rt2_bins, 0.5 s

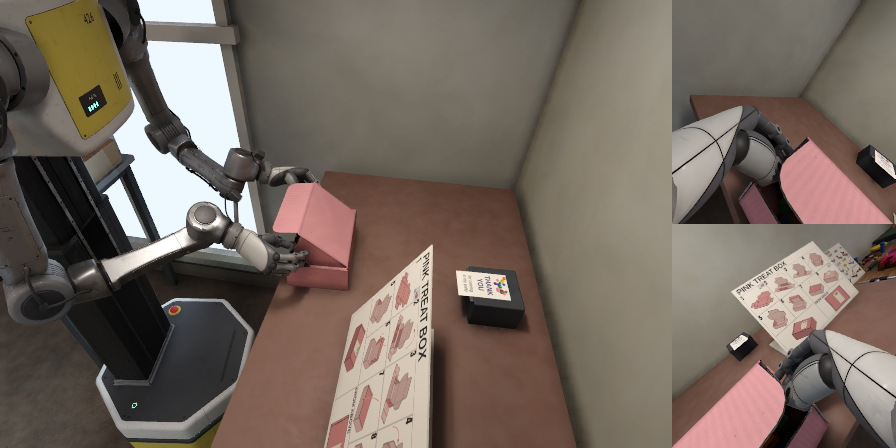R 516 -101 896, 76 45 -47, 46 -88 -9, 6, tips 17 40 134, 25 62 135, 6 60 136, -12 55 132. L 540 116 895, 67 -57 -48, -60 -79 9, 4, tips 17 -41 134, 25 -62 135, 7 -61 136, -11 -54 131. Base. Camera 631 -760 1551, -3 76 -65, 100 3 -1

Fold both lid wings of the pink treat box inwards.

0 128 127 128 128 128 142 255 129 120 131 130 136 130 128 132 129 128 128 128 127 128 127 129 127 162 255 128 130 128 128 127 129 128 129 128 128 129 128 128 128 128
